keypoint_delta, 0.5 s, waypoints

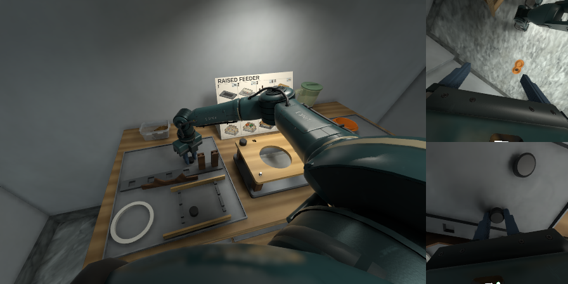R -98 513 457, 1 100 1, 72 -1 69, 29. L -459 256 -136, 0 100 1, 69 1 -72, 110. Base. Head -34 42. Camera 534, 0 67 74, 100 0 0

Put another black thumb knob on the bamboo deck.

R513383502520499519478499482
